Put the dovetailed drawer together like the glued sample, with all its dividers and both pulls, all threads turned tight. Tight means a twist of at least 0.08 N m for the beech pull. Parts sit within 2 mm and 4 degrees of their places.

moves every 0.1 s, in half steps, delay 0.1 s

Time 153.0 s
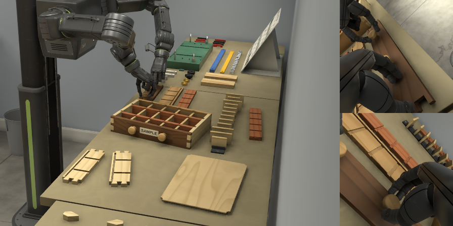C522 R483673722500600500600500494023t514521605i521556605m505556605r491536547l482535543e459593657 L492676764502600506523494597039t513487605i520435605m505435605r492466555l482468550e485599848

R498498498500372500500t499498500i500503500e424508422
R500500496500368500500e440492444
R502498498502376498500e467472477
R504494500504402498500e494454506 Lm500497501
R504494502506432496500
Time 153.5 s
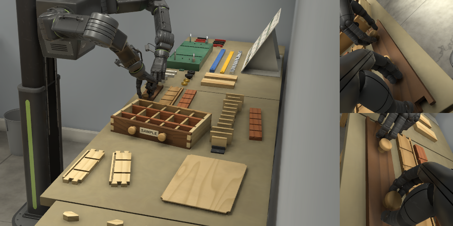C522 R482674721498600497570503572029t513519605i521561606m505560605r491536547l482535543e448591644 L492676763502600506523494597038t513487605i520436606m505436605r492466555l482468550e485599848

R504494504504452498500
R504498500500462498500e530428557
R506498500500466498500r500500501e517468530
R504498500500466498500l500500502 Li501501500
R500500500500462500500r500498505l500498504
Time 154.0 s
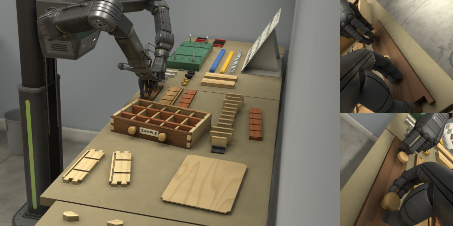C522 R483673721500600499537501593029t513518605i521560605m505560605r491536547l482535543e451579651 L492676764502600506523494597038t513487605i520436606m505436605r492466555l482468550e485599848

R498500500500436502500i499500500r500499504l500499503
R498500500500408502500l501498504
R498498500502384502500r500500502e518598502
R498498502504372502500 Li500501500
R496498504504368502500r500500502l500500501e558546558 Lm500496501
